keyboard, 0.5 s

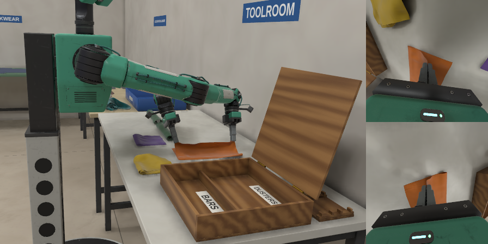R 256 471 1592, 5 91 -41, 23 -41 -88, 2. L -15 470 1530, 33 88 -34, -17 41 90, 1. Base. Camera 1378, 1 24 97, 100 -4 0

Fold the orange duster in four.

R> a5 f7 w18 L> a5 f5 w20 k2 l1 x1
